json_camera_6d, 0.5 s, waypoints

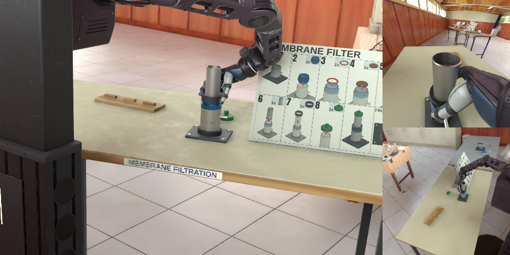R 60 -88 1596, -48 87 -10, -65 -28 71, 67, tips 12 0 105, 20 79 106, 5 79 106, -8 34 55, -18 33 49. Base. Camera 1342, 5 -95 -32
{"arm": {"position": [0.060, -0.088, 1.596], "rotation": [-0.593, -0.404, -0.697, -0.648, -0.275, 0.710], "gripper": 0.067, "thumb": [0.012, 0.000, 0.105], "index": [0.020, 0.079, 0.106], "middle": [0.005, 0.079, 0.106], "ring": [-0.008, 0.034, 0.055], "little": [-0.018, 0.033, 0.049]}, "base": [0.000, 0.000, 0.000]}

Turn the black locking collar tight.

{"arm": {"position": [0.061, -0.087, 1.596], "rotation": [-0.594, -0.405, -0.695, -0.645, -0.277, 0.712], "gripper": 0.055, "thumb": [0.012, 0.008, 0.105], "index": [0.020, 0.072, 0.106], "middle": [0.005, 0.071, 0.106], "ring": [-0.008, 0.034, 0.055], "little": [-0.018, 0.033, 0.049]}, "base": [0.000, 0.000, 0.000]}
